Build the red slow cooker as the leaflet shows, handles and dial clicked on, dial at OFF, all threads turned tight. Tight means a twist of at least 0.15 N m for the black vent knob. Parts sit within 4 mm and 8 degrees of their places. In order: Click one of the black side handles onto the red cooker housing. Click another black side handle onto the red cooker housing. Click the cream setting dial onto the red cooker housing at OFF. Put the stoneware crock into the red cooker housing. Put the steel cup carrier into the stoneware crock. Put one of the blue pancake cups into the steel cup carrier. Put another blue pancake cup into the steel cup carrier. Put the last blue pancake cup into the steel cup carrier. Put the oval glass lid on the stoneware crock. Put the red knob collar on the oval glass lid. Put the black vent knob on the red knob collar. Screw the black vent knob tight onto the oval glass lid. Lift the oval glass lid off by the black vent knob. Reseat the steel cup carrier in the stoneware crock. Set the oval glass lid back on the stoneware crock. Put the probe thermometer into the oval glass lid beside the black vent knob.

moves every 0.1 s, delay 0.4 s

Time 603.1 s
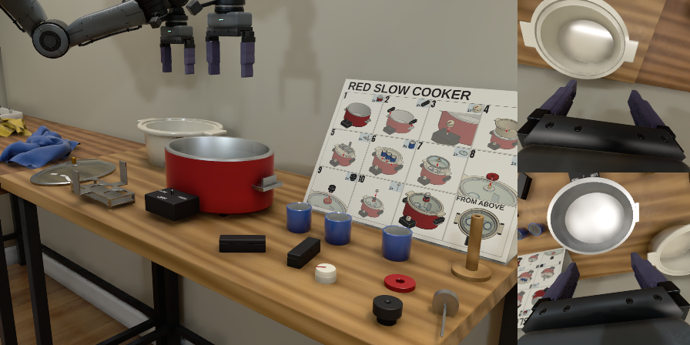C515 R484523543500600500427500568094e471426476 L441530639500600500427500568094e358505622

hold
Re500495501
Re501486506
Re501480508
Re501476510
Re500474511
Re500473515
R500500495500499500500e497477509 L497500498501500499500
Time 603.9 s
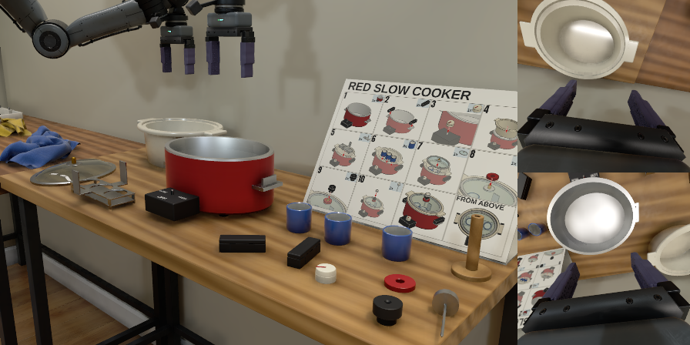C515 R484523543500600500427500568094e472423477 L441530639500600500427500568094e358505622

R501499481500497500500e490488490 L490501493504500496500
R500500466500494500500e483493476 L482503487507500494500
R499501457500492500500e479477483 L480503484507500494500
R500501452500492500500e477464493 L482502486507500494500
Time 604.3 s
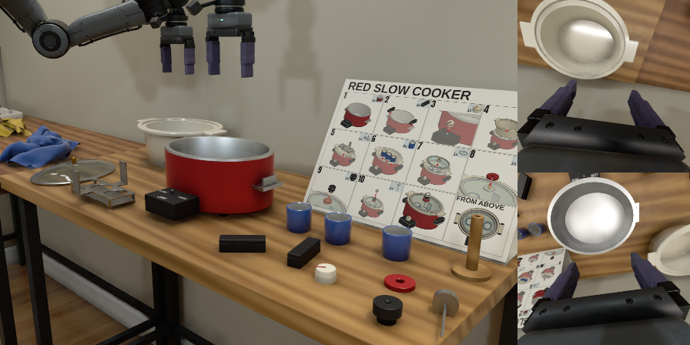C515 R484523542500600500427500568094e472412483 L441530639500600500427500568094e358505622

R502500446500492500500e476466494 L482501486507500493500
R501500440500491500500e475471493 L478502484508500492500
R501503436499489500500 L476502482509500492500
R501507435499488500500 L476502482509500492500
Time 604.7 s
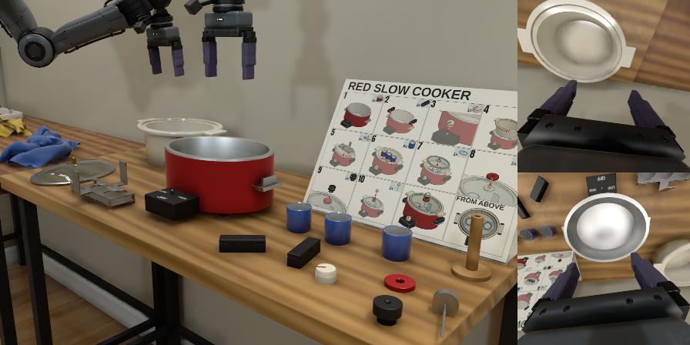C515 R484523527500600500420500561094e465404477 L434530633509599510427500568094e348510624

R502515438500488500500 L480501485508500492500
R503525441500488500500 L482501487506500494500
R504535449499487500500 L488501491504500496500
R505545456499487500500
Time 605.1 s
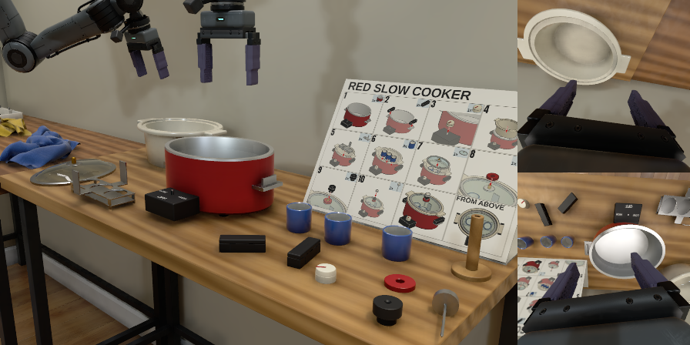C515 R485524500500600500412500547094e455391474 L424531626521595523427500568094e333514631

R507553465500488500500
R507557474500488500500 L500500500
R507559480499489500500
R507561482499490499500
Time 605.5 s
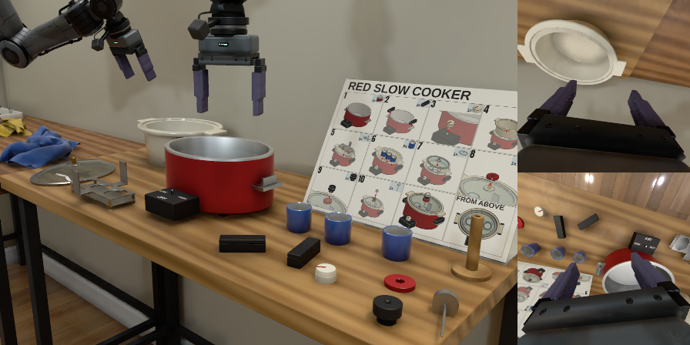C515 R487537476500600500404500529094e455396471 L417532621529590531427500568094e326511642

R506553486500491499500
R504541489500493500500
R504526493499496500500
R502514496499498499500
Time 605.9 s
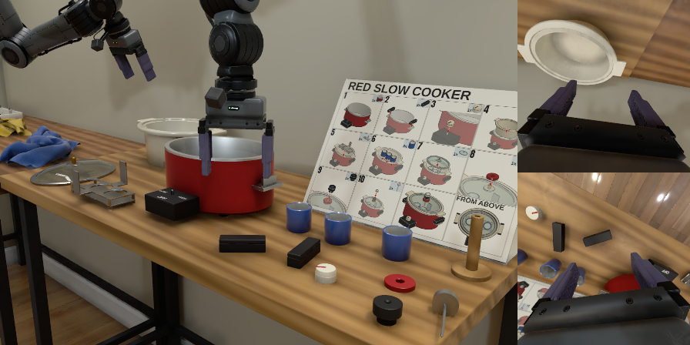C515 R491562464500600500401499512094e463418467 L417532621529591531427500568094e325511642

R501506498500499499500
R500502500
hold
hold
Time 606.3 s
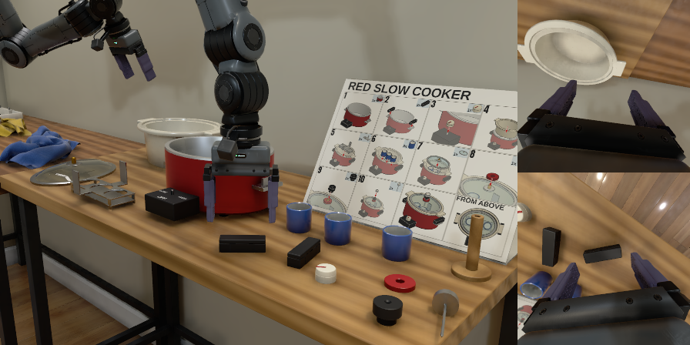C515 R492578459500600500400500502094e464437465 L417531621529591531427500568094e325511642

hold
R501514500
R501526500
R499526502
R500518500
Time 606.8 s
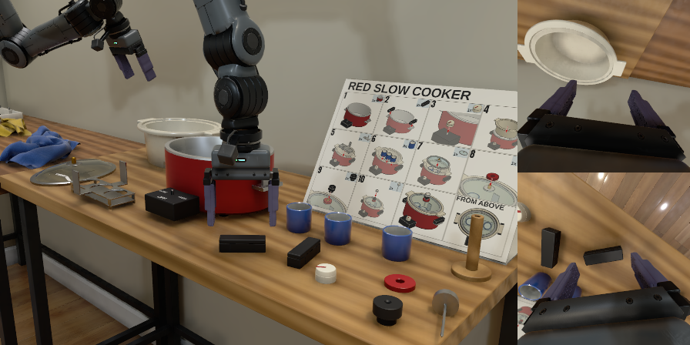C515 R492579459500600500400500502094e464439465 L417531621529591531427500568094e325511642

R501509500
hold
R500500500
R500500499500500500472
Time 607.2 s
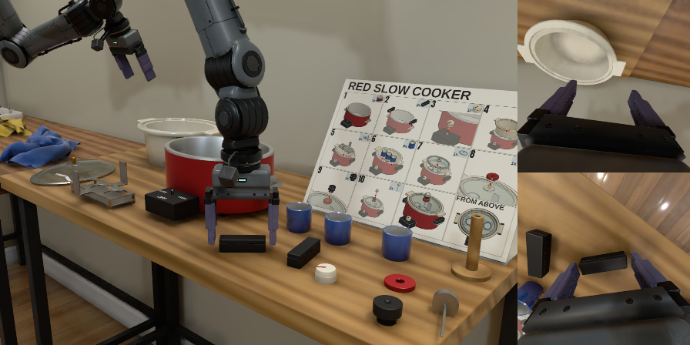C515 R493588460500600500400500502094e463448465 L417531621529591531427500568094e325511642

hold
hold
hold
hold
hold
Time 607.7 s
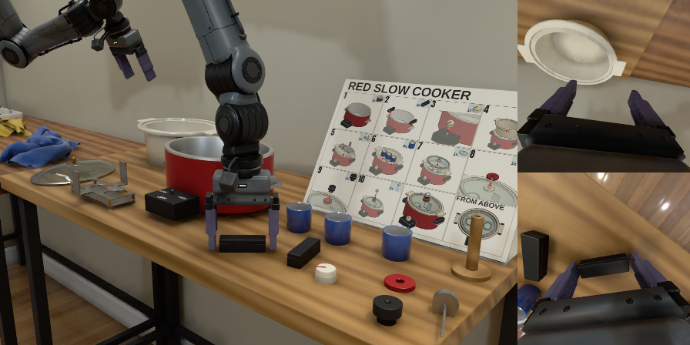C515 R493590459500600500400500502094e463450465 L417531621529591531427500568094e325511642

hold
hold
R498488502
R495477504
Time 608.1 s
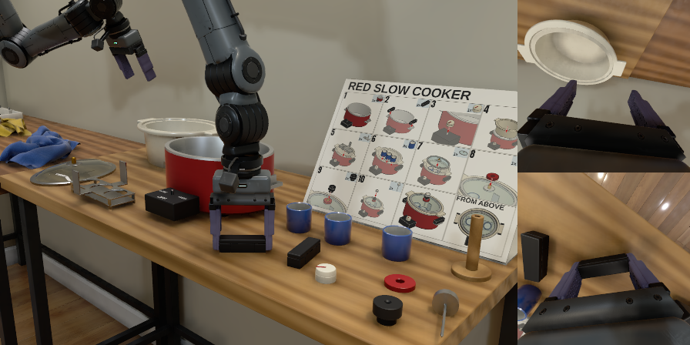C515 R493590459500600500400500502079e463450465 L417531621529591531427500568094e325511642

R489472507
R482472511
R483478512
R488486508
R493494504
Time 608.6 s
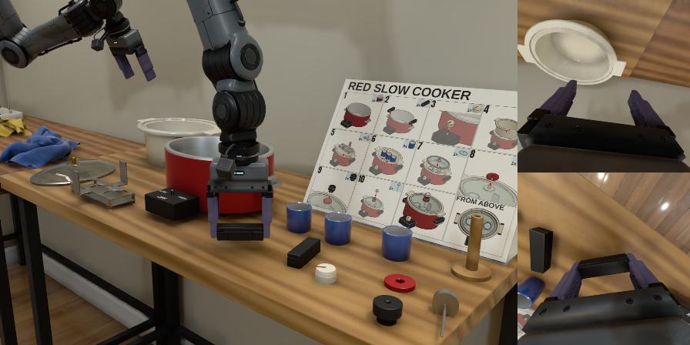C515 R491583461501600500400501502079e463444465 L417531621529591531427500568094e325511642

hold
R500500500
hold
hold
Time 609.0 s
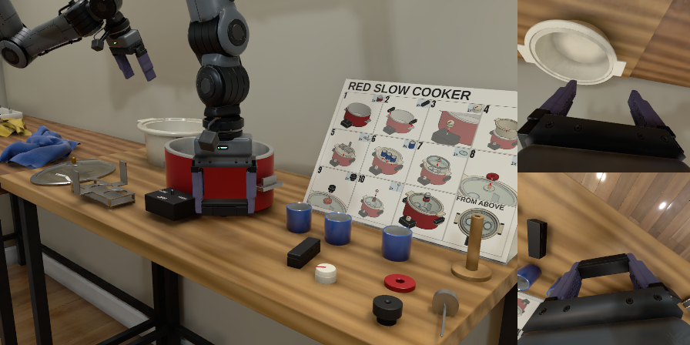C515 R485575465500600500400500502079e464432465 L417532621529591531427500568094e325511642

B499494499
B497484498
B494473497
B492462496
B490453496
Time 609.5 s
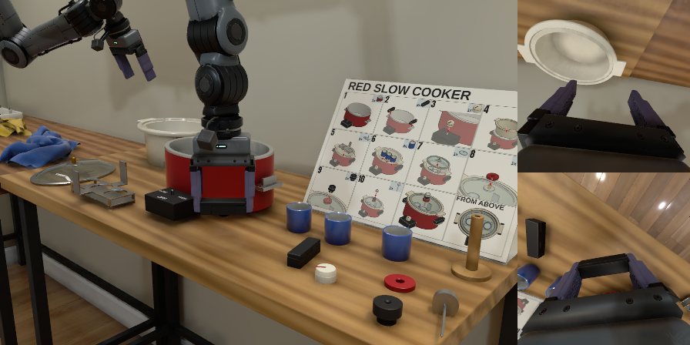C515 R484575465500600500400500502079e464432465 L417531621529591531427500568094e325511642

B489447495
B488442494
B487439493
B487437493
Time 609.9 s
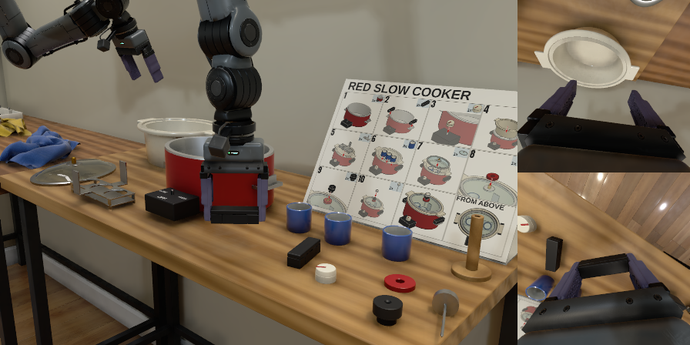C515 R491575452500600500400500503079e470432455 L426531609529591531427500569094e333511633

B487438494
B488442494
B489447494
B490453495
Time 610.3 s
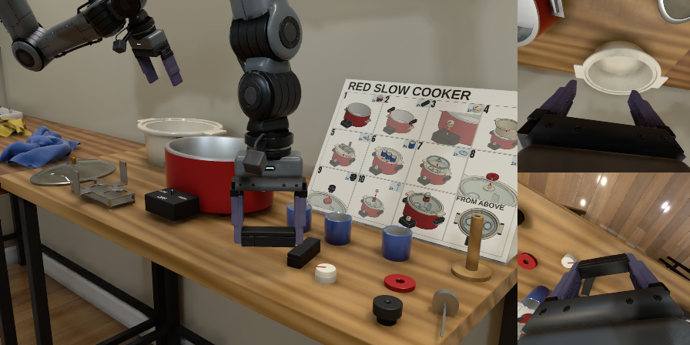C515 R505575427500600500400500505079e483432432 L442531585530591530429500570094e349511612

B492462496
B494472497
B496483498
B499493500
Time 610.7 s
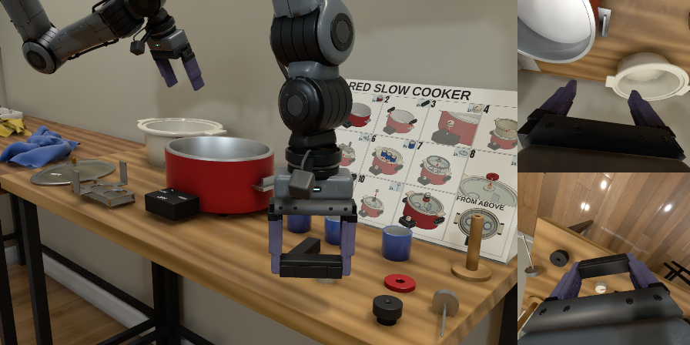C515 R518575403500600500400500507079e496432407 L458531562530591530430500572094e366511590

hold
hold
hold
hold
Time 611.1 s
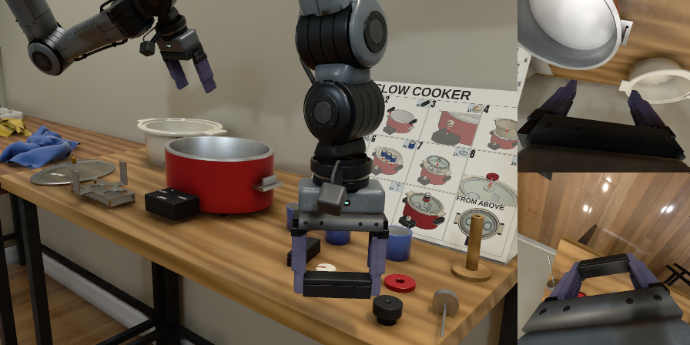C515 R523575392500600500400500508079e502432394 L465532552531591529431500572094e374511579

hold
hold
hold
L503499502502501498500
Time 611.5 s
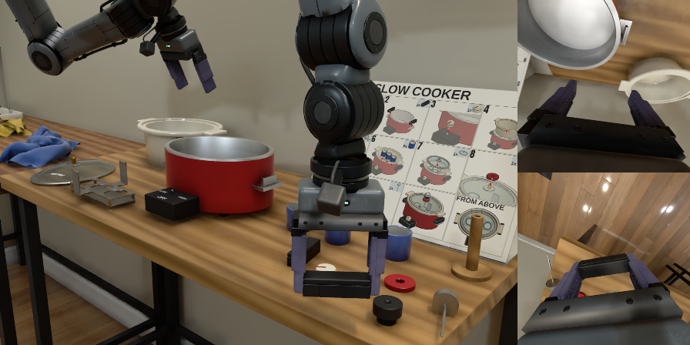C515 R523575393500600500400500507079e502432394 L464532552531591529431500572094e374511579

L508497505504502496500
L513494508506504493500
L517493510507506491500e501490518
L520492511509508489500e501487522
L522491510509510487500e502481528
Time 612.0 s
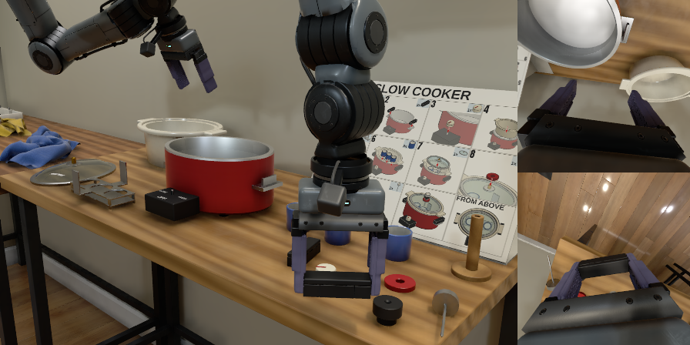C515 R523575393500600500400500507079e502432394 L465531553533589531431500573094e374511579

L521492509509513487500e501476532
L518495508508515488500
L513500507505517491500e498468535
L507505509503518495500e495466533
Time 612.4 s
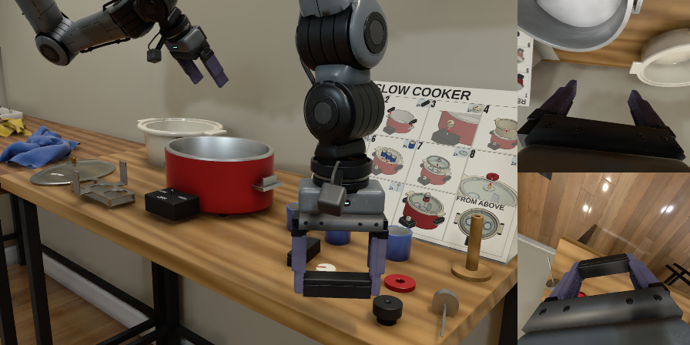C515 R523575393500600500400500507079e502432394 L474528557549579537439500579094e375506588

L497513511501517499500e492462532
L486519516499516504500e489459531
L475524523497513510500e487457529
L464526531495509514500e484456525
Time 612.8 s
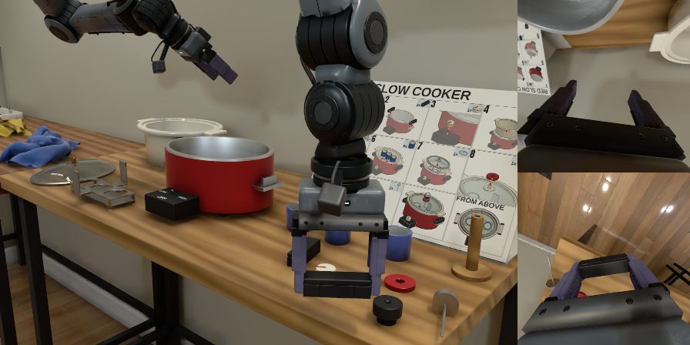C515 R523575393500600500400500507079e502432394 L481527561569566531460500592094e376493603

L454526537494505518500e482456522
L445523542493500521500e481456518
L440517544493495523500e481459514
L437511542493492523500e480463510
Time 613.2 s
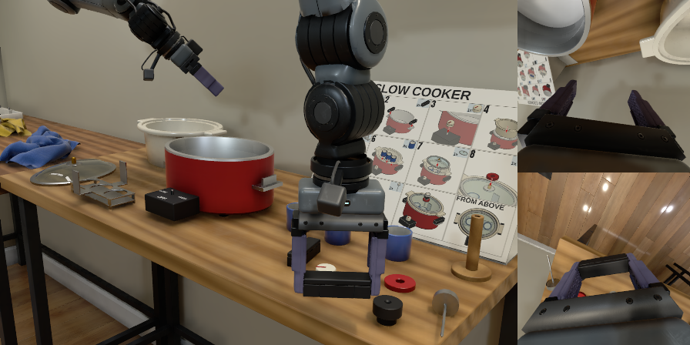C515 R523575393500600500400500507079e502432394 L473535570568572514481499598094e372474617

L436505539493489522500e480467506
L439500534494487521500e481474504
L445496528495486519500e485478502
L452494522496487516500e486482501
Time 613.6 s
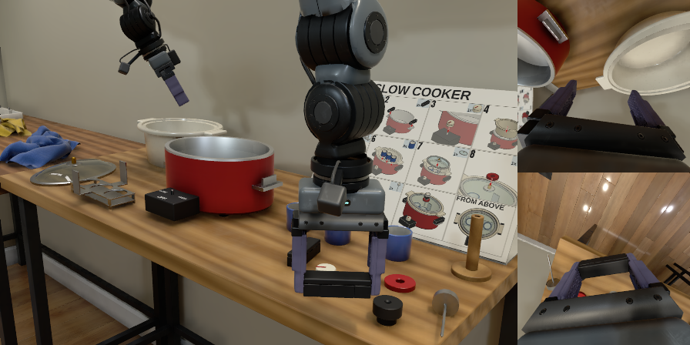C515 R523575393500600500400500507079e502432394 L448544588542591506478504597094e363455625

L461493516497489513500e489487500
L471494511498491510500e493490500
L483496507499494506500e497492500
L492499503
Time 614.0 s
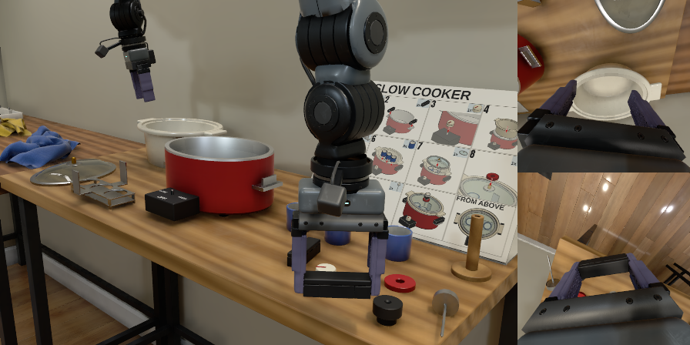C515 R523575393500600500400500507079e502432394 L421544602513599502458503591094e353443627

hold
hold
hold
hold
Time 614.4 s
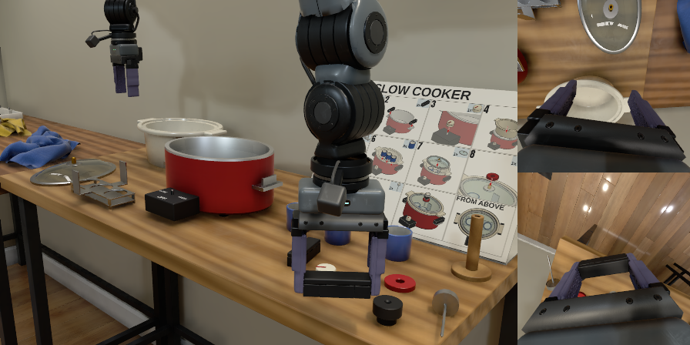C515 R523575393500600500400500507079e502432394 L410541606500600500447500585094e349438627

R498486504 L501508500500500501500
R495472510500498500500 L501517500
R492469521500487500500 L501518499
R485474533500475500500 L499513500
R480482543500467500500 L499507501
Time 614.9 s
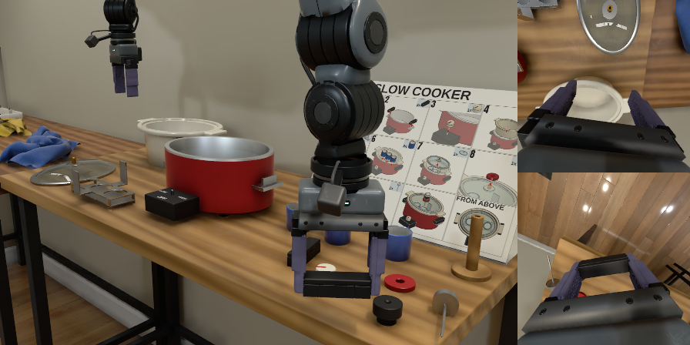C515 R523574393500600500400500507079e502432394 L410542606500600500447500585094e348438627

R478487548500462501500
R477489552500460501500
R476490555500460500500
R475491556500460500500
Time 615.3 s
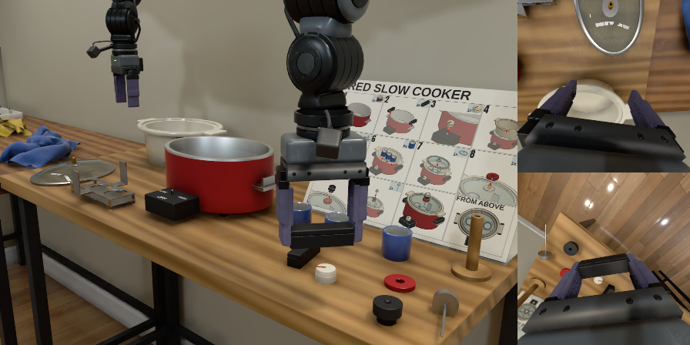C515 R518562404501600500402501481079e502419397 L410549606499600500447500585094e351441627

R475491555500460500500
R475491555500460500500
R475492555500461501500
R474491556500461501500
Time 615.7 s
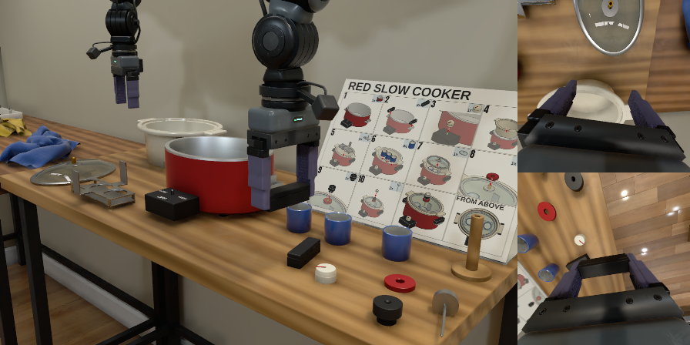C515 R507557428500600500431500428079e503417398 L410549606499600500447500585094e351442627

R476491552500462500500
R483494538500472500500
R490496524500483500500
R493497517499487500500
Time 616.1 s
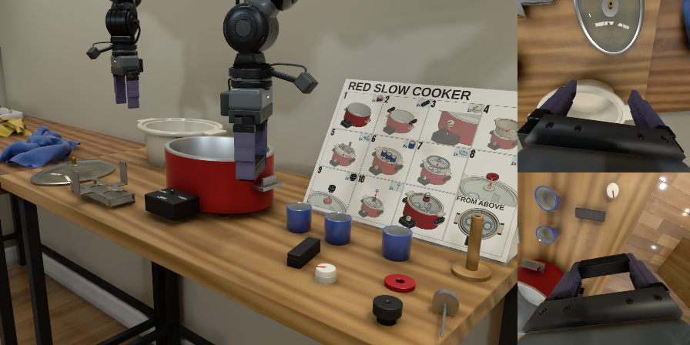C515 R495553452500600500486500401079e505430397 L410549606499600500447500585094e351442627

R492498516499487500500
R491498518500487500500e504525517
R491497518500487500500e512512522
R492497518500487500500e519501527
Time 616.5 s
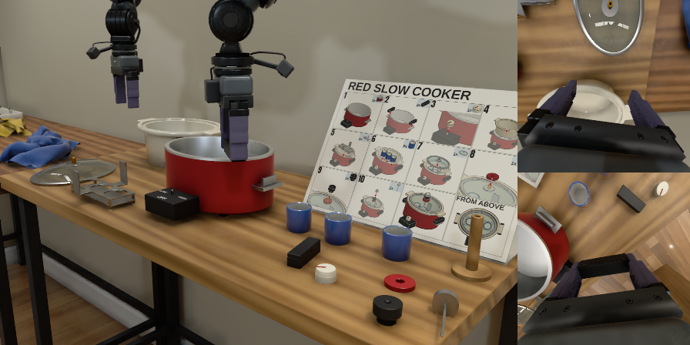C515 R489550468500600500525500403079e504456399 L410549606499600500447500585094e351442627

R492497518500487500500e521496529
R492496518500487500500e520495531
R492496519500487500500e518495532
R492497519500487501500e516494531
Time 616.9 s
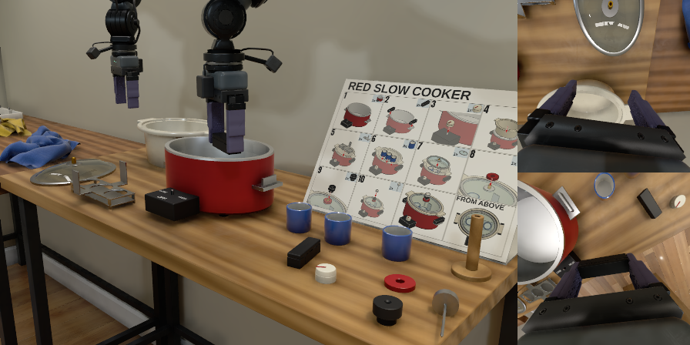C515 R485549476500600500544500410079e506467407 L410549606499600500447500585094e351442627

R491497520500486501500e514495535
R486495529500479500500e518494551
R482493540500471500500e517492570
R479491549500466500500e513487581
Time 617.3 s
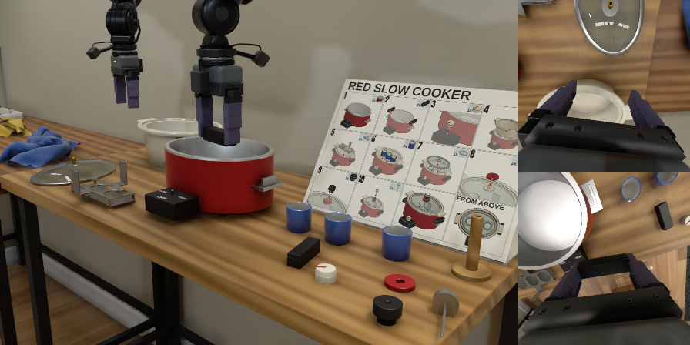C515 R481547484500600500562500421079e515465421 L410549606499600500447500585094e351442627

R476490553500462500500e506478587
R475490554500460500500e498467587
R475490555500460500500e489459583
R475490555500460501500e478452578
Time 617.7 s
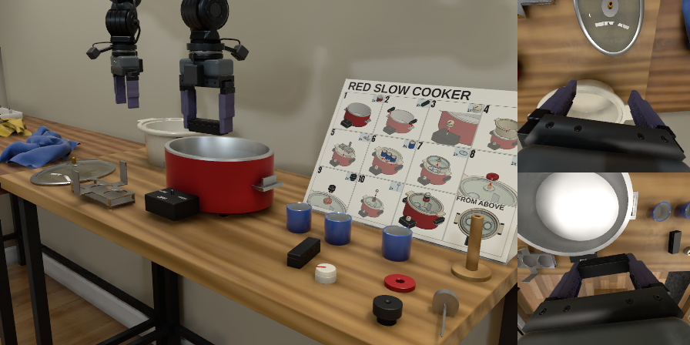C515 R474545499500600500586500449079e522462443 L410549606499600500447500585094e351442627

R475491555500460501500e472462566
R477495552500460501500e471481551
R478502546500460501500
R482514538501467500500
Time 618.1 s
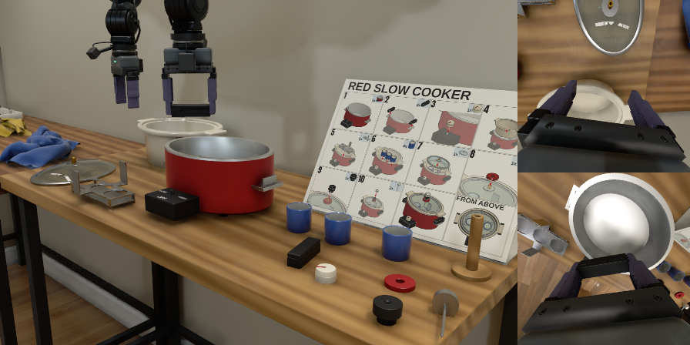C515 R463541523501600500600499508079e521449482 L410549606499600500447500585094e351442627

R486531531501480500500e477524524
R491539520500491500500e482532515
R495535509
R499526502
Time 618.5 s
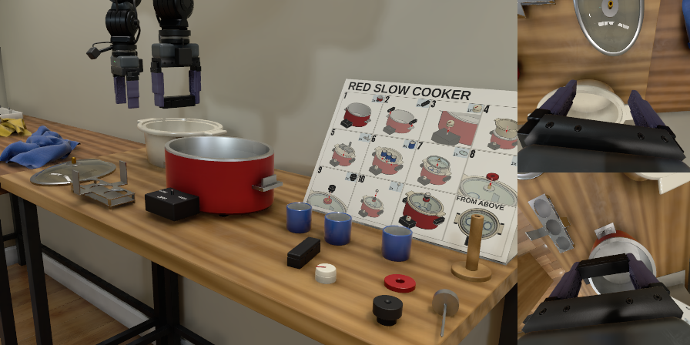C515 R453540545500600499577500564079e508438507 L410549606499600500447500585094e351442627

R500514500501500500500
R500506500
hold
hold
